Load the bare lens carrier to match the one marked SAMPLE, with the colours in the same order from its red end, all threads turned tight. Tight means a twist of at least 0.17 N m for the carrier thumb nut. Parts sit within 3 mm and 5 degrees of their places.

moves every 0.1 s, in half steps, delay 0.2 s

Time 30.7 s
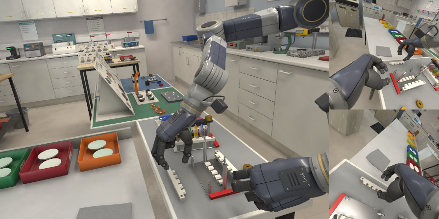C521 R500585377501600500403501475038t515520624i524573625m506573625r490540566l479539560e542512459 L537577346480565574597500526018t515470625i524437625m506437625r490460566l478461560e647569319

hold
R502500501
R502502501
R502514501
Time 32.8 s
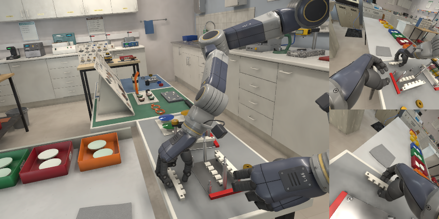C521 R500599377500600500403500475027t515524625i524566625m506564625r490540566l479539560e543520456 L537577346480565574597500526018t515470625i524437625m506437625r490460566l478461560e647569319

Rt500508499i500496500m500495500
Rt500508499i500496500m500495500
Rt501504499i500496500m500499499
Ri500495500m500500499
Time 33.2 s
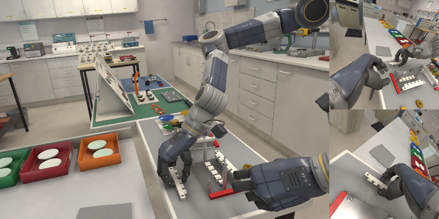C521 R500599377500600500403500475018t515526625i524560625m506559626r490540566l479539560e543520456 L537577346480565574597500526018t515470625i524437625m506437625r490460566l478461560e647569319

Rt501508498i500499499m500497498
Rt501514497i499497499m499493498r500500498l500500498 L502498501
Rt502520495i498495498m499491497r500500497
Rt502520495i498493498l501500497
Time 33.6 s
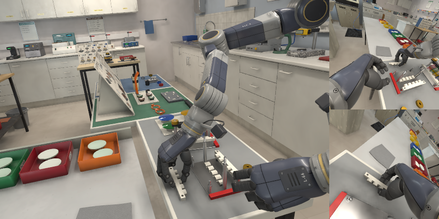C521 R500599377500600500403500475017t515526625i524559625m507558625r490540566l479539560e543520456 L537577346480565574597500526018t515470625i524437625m506437625r490460566l478461560e647569319

Ri499493497r500500497
Rr500500497l501500498
Rt501519494r500500497l500500498
Rr500500497l500500498
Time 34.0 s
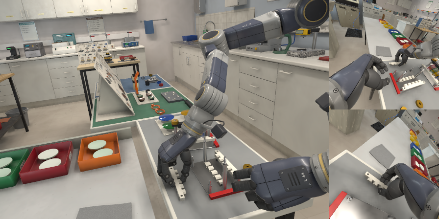C521 R500599377500600500403500475015t515528625i524559625m506557625r490540562l479539556e543520456 L537577346480565574597500526018t515470625i524437625m506437625r490460566l478461560e647569319

R502498501
R502476501r500501497l500501498
R506448502501500503500
R518428504504498501500e491458512
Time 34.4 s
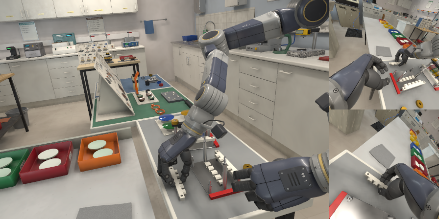C521 R500597377500600500403500475015t515528625i524559625m506558626r490540559l479540554e543519457 L537577346480565574597500526018t515470625i524437625m506437625r490460566l478461560e647569319

R533418504504498501500t501518495m500491496r499501499l500501498e491450512
R545418506504500501500e494452515
R555426508504498500500
R565448509506498500500r500501499l500501499
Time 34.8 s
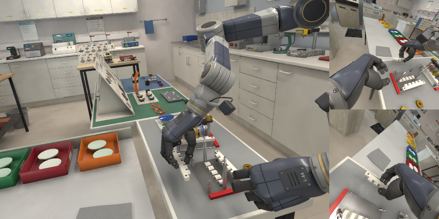C521 R506580378498600503403499474015t515528625i524559625m507558626r490541557l478541551e542509460 L537577346480565574597500526018t515470625i524437625m506437625r490460566l478461560e647569319

R564476511
R540522507e501510498
R515558501503500499500e500526487
R503562499e502534488
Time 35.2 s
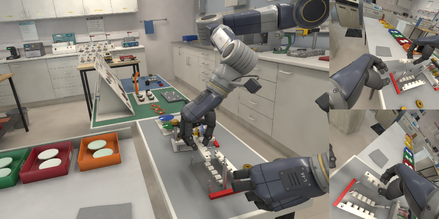C521 R518574380498600505404499473015t515528625i524559625m507558626r490542556l478542551e542506462 L537577346480565574597500526018t515470625i524437625m506437625r490460566l478461560e647569319

R502548501e503526497
R504526501e503516499
Re500504500
R502498501
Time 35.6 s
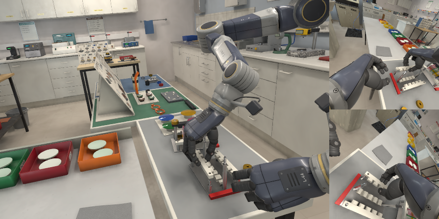C521 R518586380498600506404500473015t515528625i524559625m507558626r490542556l478542551e542512460 L537577346480565574597500526018t515470625i524437625m506437625r490460566l478461560e647569319

hold
hold
hold
R501502503497498501500
R499506502497496503500
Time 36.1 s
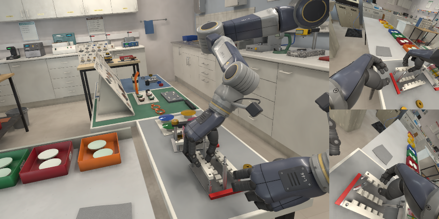C521 R518586380498600506404500473015t515528625i524559625m507558626r490542556l478542551e542513460 L537577346480565574597500526018t515470625i524437625m506437625r490460566l478461560e647570319

R499508502497496503500
R499508502497496503500
R500506500
hold
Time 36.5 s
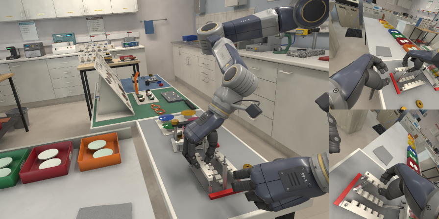C521 R518588380496600504405498470015t515528625i524559625m507558626r490542556l478542551e543514462 L537577346480565574597500526018t515470625i524437625m506437625r490460566l478461560e647570319

hold
hold
R504498501
R504496501
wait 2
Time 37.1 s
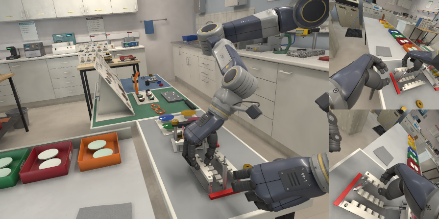C521 R518588380496600503405497470015t515528625i524559625m507558626r490542556l478542551e543514462 L537577346480565574597500526018t515470625i524437625m506437625r490460566l478461560e647570319

hold
R502500501500498500500
R502502501
R502504501
R502508501
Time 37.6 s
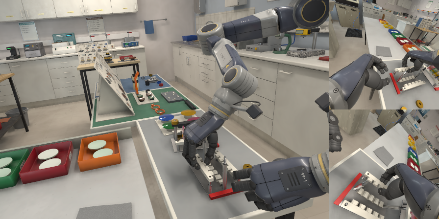C521 R518588380496600503405497469015t515528625i524559625m507558626r490542556l478542551e543514462 L537577346480565574597500526018t515470625i524437625m506437625r490460566l478461560e647570319

R502510501
R502510501
R502510501
R502510501
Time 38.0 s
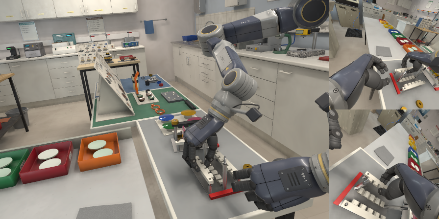C521 R518590380496600503405497469015t515528625i524559625m507558626r490542556l478542551e543515462 L537577346480565574597500526018t515470625i524437625m506437625r490460566l478461560e647570319

hold
hold
hold
Rt500509498i499496499m499495498
Rt499500500i500499500m500499500
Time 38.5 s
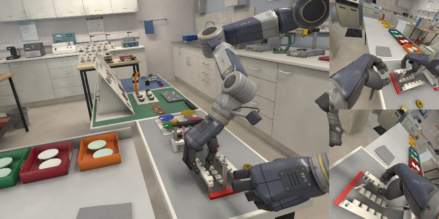C521 R518592380496600503405497469018t515526625i524560625m507559626r490542556l478542551e544517462 L537577346480565574597500526018t515470625i524437625m506437625r490460566l478461560e647570319

Rt500499500i500502500m500502500
Rt500498500i500503500m500503500
R502500501t500497500i500504500m500504500
Rt500493499i500508500m500511499r500499502l500499501
Rt500496499i500508500r500497503l501497503
Rt500499499r500499506l500499504
Rt500502500l501498504
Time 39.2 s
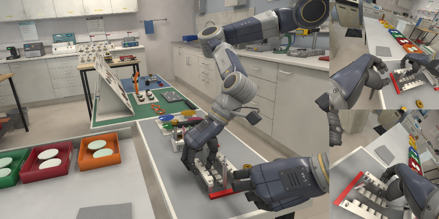C521 R518592380496600503405497469032t515521624i524567625m507568625r490541558l478541552e544517462 L537577346480565574597500526018t515470625i524437625m506437625r490460566l478461560e647570319

Rr500499504l501499506
Rr500500502
Rr500500502l500500503
Rr500500502
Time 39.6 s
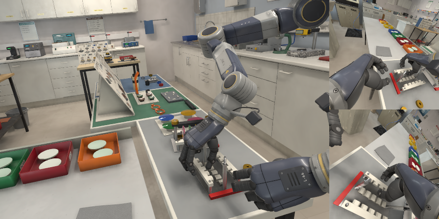C521 R518592380496600503405497469033t515523624i524570625m507571625r490540563l479539558e544517462 L537577346480565574597500526018t515470625i524437625m506437625r490460566l478461560e647570319

Rr500500502
hold
R502482501t500491500i500509500m500508500e496484499
R502452501t500483500i500518500m500517500e493466502
R501424503t500478500i500522500m500522500e493456506
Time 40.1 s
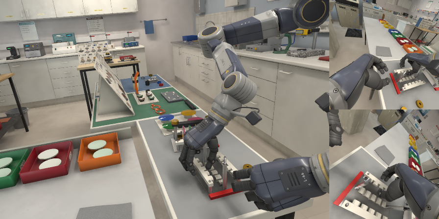C521 R518591380496600503405497469036t515522624i524572625m507572625r490540566l479539559e543515462 L537577346480565574597500526018t515470625i524437625m506437625r490460566l478461560e647569319

R502406507i500516500e496448511
R496412528500502500500
R489436564
R482460592499504497500e535470588
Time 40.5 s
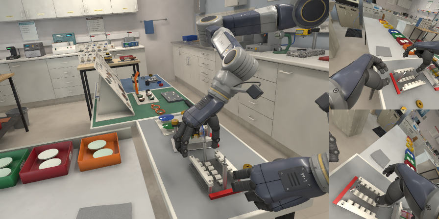C521 R517572382496600503405497470078t515501624i524594625m507594625r490540566l479539559e543505466 L537577346480565574597500526018t515470625i524437625m506437625r490460566l478461560e647569319

R480476604499504497500e545472590
R479486606498504499500e554476589
R479494606498504499500e561484581
R480498604500504500500e565488576
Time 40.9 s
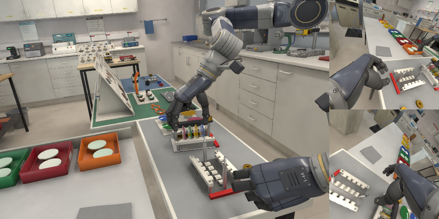C521 R513566401497600503404498472080t515500624i524594625m507594625r490540566l479539559e549500482 L537577346480565574597500526018t515470625i524437625m506437625r490460566l478461560e647570319

R480500604501504498500e566486568
R478504603499504497500e564482556
R478506605498504499500e563484547
R479510606500504500500e560492540
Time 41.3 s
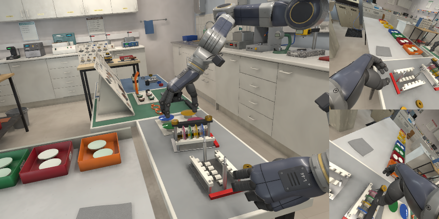C521 R507567427498600502403499476080t515500624i524594625m507594625r490540566l479539559e568495502 L537576346480565574597500526018t515470625i524437625m506437625r490460566l478461560e647569319

R480512604500504500500e553492531
R479514601498504499500e547490524
R481518602498504499500e542494520
R480522599500504500500e531502514
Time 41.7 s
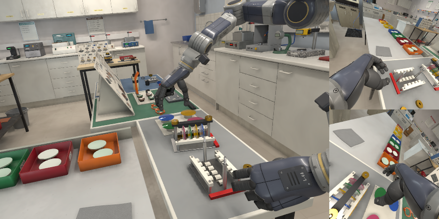C521 R502570451499600501402499478080t515500624i524594625m507594625r490540566l479539559e580493510 L537577346480565574597500526018t515470625i524437625m506437625r490460566l478461560e647569319

R480530599500504500500e525510512
R482538594500504500500e520522510
R486544582500504500500e514534508
R489548562e506540502
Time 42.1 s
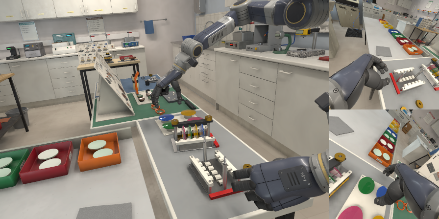C521 R497577473500600500402500482080t515500624i524594625m507594625r490540566l479539559e587495513 L537576346480565574597500526018t515470625i524437625m506437625r490460566l478461560e647569319

R494548538500502500500e494534498
R497536518e494524498 Le500502496
R500514504e494512498
Re498502499 Le500496500
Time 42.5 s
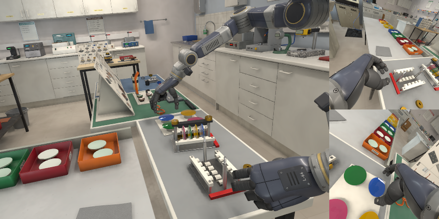C521 R495586483500600500401500483080t515500624i524594625m507594625r490540566l479539559e587501513 L537577346480565574597500526018t515470625i524437625m506437625r490460566l478461560e647570318

hold
hold
hold
hold
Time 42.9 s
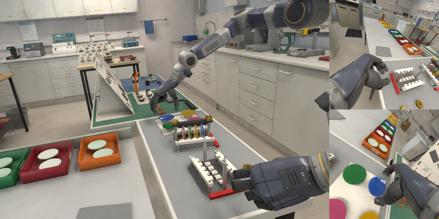C521 R495587483500600500401500483080t515500624i524594625m507594625r490540566l479539559e587502513 L537577346480565574597500526018t515470625i524437625m506437625r490460566l478461560e647569318

hold
R501496496
hold
R503498497
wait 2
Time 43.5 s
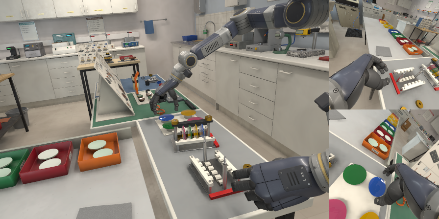C521 R495587482500600500401500483080t515500624i524594625m507594625r490540566l479539559e587502513 L537577346480565574597500526018t515470625i524437625m506437625r490460566l478461560e647569318

R503518499
R501540498500502500500
R501548498
R501542498500500500500
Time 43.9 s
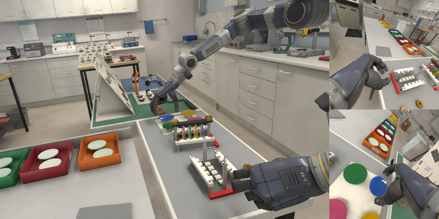C521 R495592482500600500401500484080t515500624i524594625m507594625r490540566l479539559e586506512 L537577346480565574597500526018t515470625i524437625m506437625r490460566l478461560e647569318

R503524499
hold
hold
R503498499
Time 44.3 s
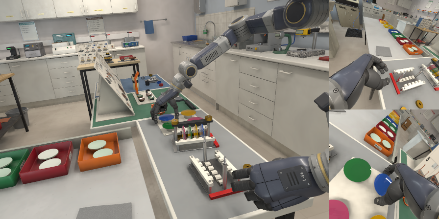C521 R495598482500600500401500484080t515500624i524594625m507594625r490540566l479539559e586510511 L537577346480565574597500526018t515470625i524437625m506437625r490460566l478461560e647569318

Rt500505500i500496500m500496500
Ri500495500m500495500
Rt500505500m500495500
Rt500505500i500495500m500495500
Rt500505500i500495500m500495500
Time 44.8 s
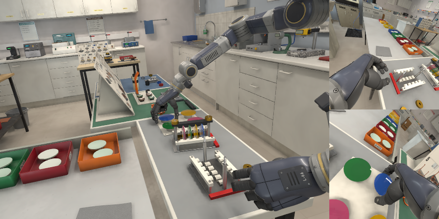C521 R495598482500600500401500484073t515503624i524591625m507591625r490540566l479539559e586510511 L537577346480565574597500526018t515470625i524437625m506437625r490460566l478461560e647569318

Rt500505500i500495500m500495500
Rt500505500i500495500m500495500
Rt500505500i500495500m500495500
Rt500499500i499500500m500495500
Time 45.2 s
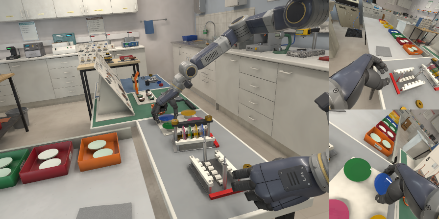C521 R495598482500600500401500484061t515509624i524585625m507584625r490540566l479539559e586510511 L537577346480565574597500526018t515470625i524437625m506437625r490460566l478461560e647569318

Rt500499500i500501500m500495500
Rm500495500
Rm500495500
Rt500502500m499500500
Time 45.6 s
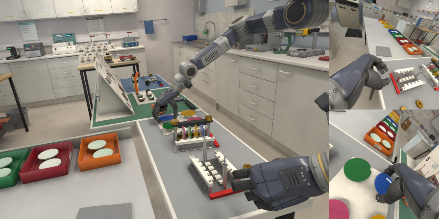C521 R495598482500600500401500484058t515509624i523584625m507579625r490540566l479539559e586510511 L537577346480565574597500526018t515470625i524437625m506437625r490460566l478461560e647569318

Rt501506500i500497500m500498499r500500499
Rt501511500i499495500m500496499r500500497l501500497
Rt501512499i499494500m500495499
Rt500509499m500495499r500500497
